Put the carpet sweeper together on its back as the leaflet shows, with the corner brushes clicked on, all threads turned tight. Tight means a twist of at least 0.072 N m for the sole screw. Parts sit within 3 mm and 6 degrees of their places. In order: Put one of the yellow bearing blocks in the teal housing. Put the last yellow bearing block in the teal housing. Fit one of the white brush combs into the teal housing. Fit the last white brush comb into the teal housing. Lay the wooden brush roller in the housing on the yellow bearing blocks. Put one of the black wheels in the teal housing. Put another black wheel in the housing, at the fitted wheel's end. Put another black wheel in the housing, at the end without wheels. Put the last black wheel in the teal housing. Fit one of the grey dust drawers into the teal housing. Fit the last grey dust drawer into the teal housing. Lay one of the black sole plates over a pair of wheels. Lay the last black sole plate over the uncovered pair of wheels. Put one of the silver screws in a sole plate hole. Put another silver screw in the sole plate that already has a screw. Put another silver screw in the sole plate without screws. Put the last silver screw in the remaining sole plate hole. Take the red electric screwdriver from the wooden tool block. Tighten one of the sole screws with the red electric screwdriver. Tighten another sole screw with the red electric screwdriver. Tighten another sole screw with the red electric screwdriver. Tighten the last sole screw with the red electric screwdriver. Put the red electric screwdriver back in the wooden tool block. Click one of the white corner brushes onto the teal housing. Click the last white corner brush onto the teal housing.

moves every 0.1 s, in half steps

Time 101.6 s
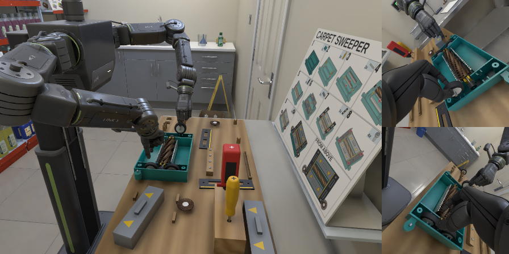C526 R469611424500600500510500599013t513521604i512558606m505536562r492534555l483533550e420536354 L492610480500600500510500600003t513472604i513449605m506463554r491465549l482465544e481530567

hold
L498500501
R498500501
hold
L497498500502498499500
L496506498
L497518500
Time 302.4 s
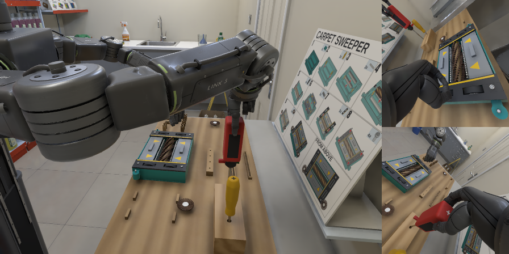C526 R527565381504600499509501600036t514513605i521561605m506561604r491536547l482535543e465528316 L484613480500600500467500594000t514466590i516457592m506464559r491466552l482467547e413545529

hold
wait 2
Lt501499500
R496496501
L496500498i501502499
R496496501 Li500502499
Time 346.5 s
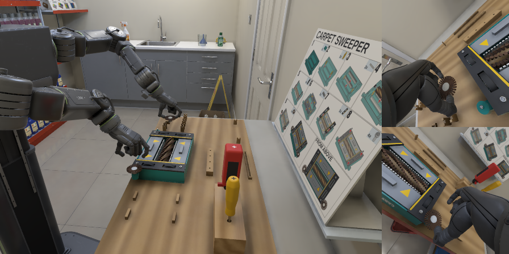C526 R456610417500600500599500487037t513505596i513574596m505536563r492534555l482532550e417538351 L478613497501600501400501505028t513488591i513432592m506463554r492465547l482465543e413538553

L407516448498522501500
L432526462498516501500
L462522481
L481512491
hold
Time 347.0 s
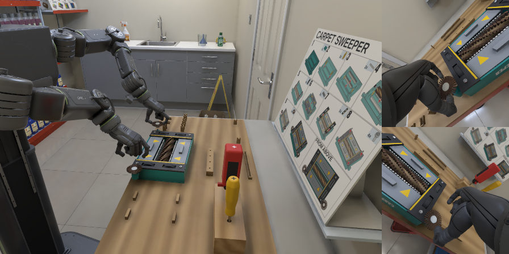C526 R456610417500600500599500487037t513505596i513574596m505536563r492534555l482532550e417539351 L467617491501600500401501514028t513488591i513432592m506463554r492465547l482465543e411538554

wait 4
L499500498
hold
hold
hold
L497506500
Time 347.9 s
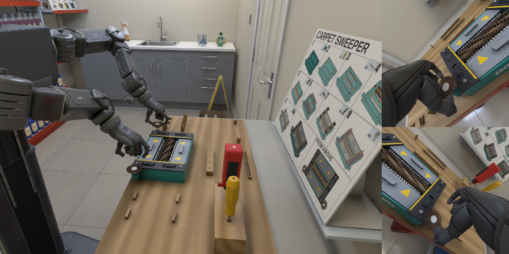C526 R456610417500600500599500487037t513505596i513574596m505536563r492534555l482532550e417538351 L467617491501600500401500514028t513488591i513432592m506463554r492465547l482465543e411538554

L497512500
L497518500
L497518500
L497516500
L497512500
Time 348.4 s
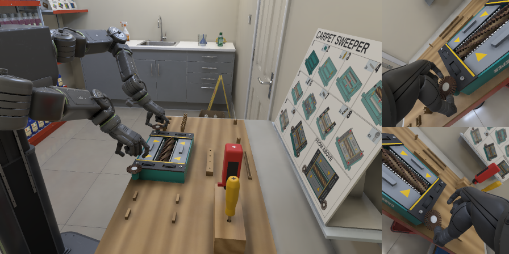C526 R456610417500600500599499487037t513505596i513574596m505536563r492534555l482532550e417538351 L467621491500600500401500514028t513488591i513432592m506463554r492465547l482465543e413539553

hold
L497504500
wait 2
L497506500
L497508500
L497514500
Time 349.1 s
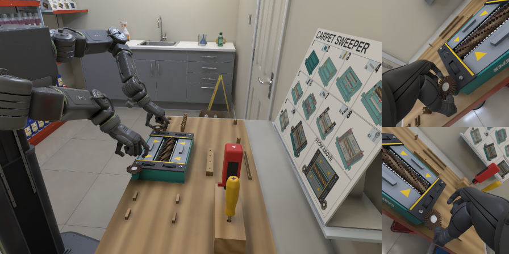C526 R456610417501600500599499487037t513505595i513574596m505536563r492534555l482532550e417539351 L466622491501600500401501514028t513488591i513432591m506463554r492465547l482465543e413539553

L499518498
L499518498
L500518500
hold
hold
L498508501
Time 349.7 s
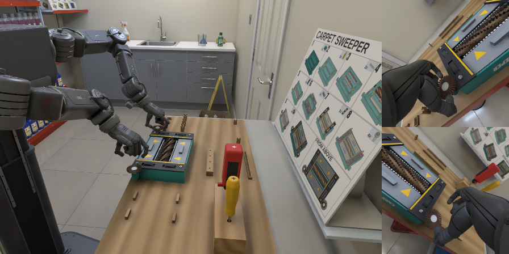C526 R456610417501600500599499487037t513505596i513574596m505536563r492534555l482532550e417539351 L466622491502600500401501514028t513488590i513431590m506463554r492465547l482465543e414539552

L498502501
L500496500
L499492498
L497492500
hold
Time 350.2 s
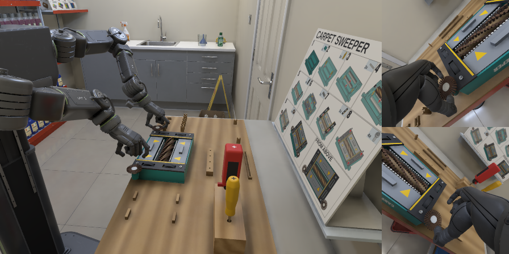C526 R456610417500600500599500487037t513505596i513574596m505536563r492534555l482532550e417539351 L467622491501600500401501514028t513488591i513433592m506463554r492465547l482465543e413539553

hold
hold
R498496480500502500500 Lt500496499i500505499
R500494458500504500500 L497498500t500501500i500501500
R504490429500508500500e479462461 Li500499500
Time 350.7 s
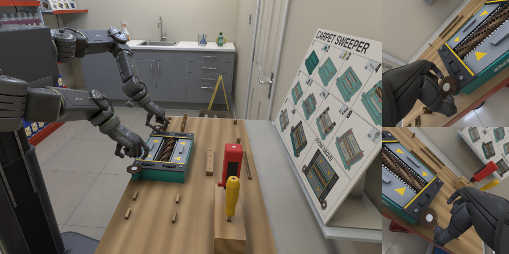C526 R457609413500600500599500485037t513505596i513574596m505536563r492534555l482532550e416538348 L467622492501600500401501514028t513488591i513433592m506463554r492465547l482465543e413539553

R506488408500510500500e471452449 Lt499502501i500498500
R507486392500512500500e461458437 L496500498t500503501i500497501
R510484385500514500500e448474424 L497496500t500506504i500494504m500501503r500501503l500501501
R509484381500514500500 L498478497m500500505l500502505e491496504
R511484380500514500500 L498456501i500497502m500500505r500499504l500501504e474494508
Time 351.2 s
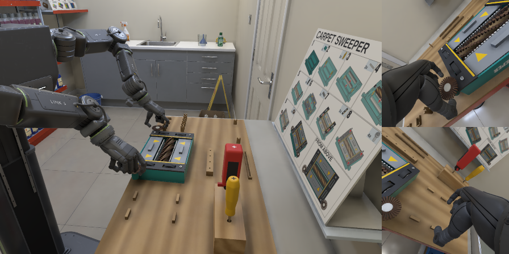C526 R459606389500600500597500476037t513505596i513574596m505536563r492534555l482532550e407530334 L467620491501600500401501514037t513494595i513426596m506463557r492466550l482467546e413538553

R508484379500512500500 L505436521m500500505r500500505e450490516
R507484382500512500500 L514428544m500500504l500500501e436486521
R506484391500512500500 L523446574r500501503l500500501e432484519
R508488404500512500500e449500460 L532472597l500500501e439486514
R507490427500510500500 L540490612500500500500r500500501l500500501e453488509
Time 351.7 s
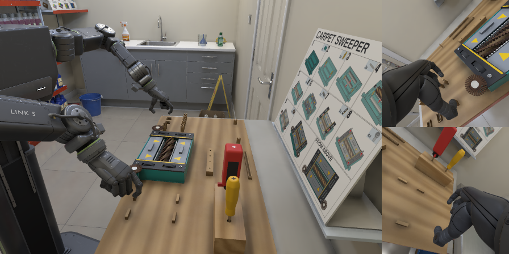C526 R461603365500600501594500467037t513505596i513574596m505536563r492534555l482532550e393528321 L471609505500600500401500514038t513495596i513426596m506463562r492466555l482467548e400535557

R504494450 L540498616l501501502
R500496473 L539498610500500500500
L533498599
L524496576
R497498500 L516496550
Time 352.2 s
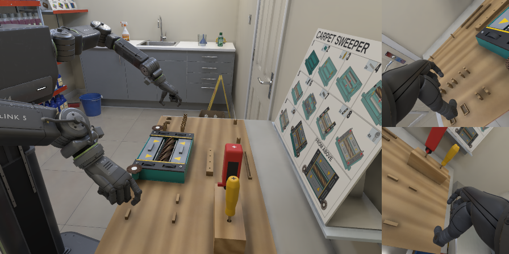C526 R461603360500600500594500466037t513505595i513574596m505536563r492534555l482532550e389528319 L480609527500600500401500514038t513495596i513426596m506463562r492466555l482468550e395532558

L508498526
hold
L498498501
hold
hold
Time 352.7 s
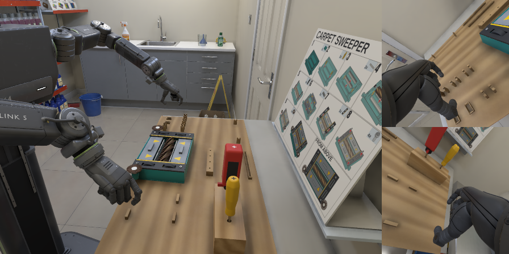C526 R461603360500600500594500466037t513505596i513574596m505536563r492534555l482532550e389528319 L481609529500600500401500514038t513495596i513426596m506463562r492466555l482468550e395532558

hold
hold
hold
hold
hold
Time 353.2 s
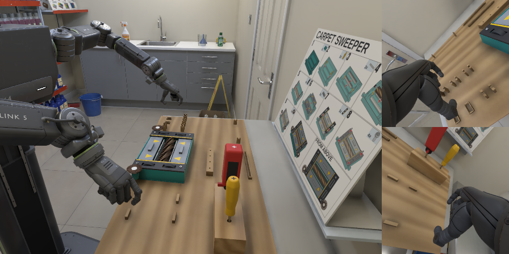C526 R461603360500600500594500466037t513505596i513574596m505536563r492534555l482532550e389528319 L481609529500600500401500514038t513495596i513426596m506463562r492466555l482468550e395532558

hold
hold
hold
hold
hold
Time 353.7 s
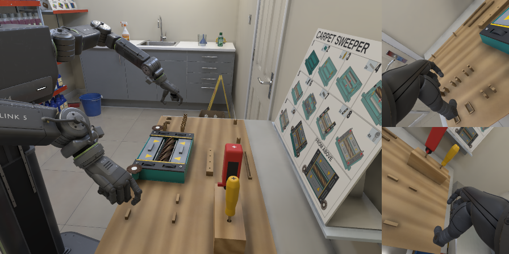C526 R461603360500600500594500466037t513505596i513574596m505536563r492534555l482532550e389528319 L481609529500600500401500514038t513495596i513426596m506463562r492466555l482468550e395532558

done
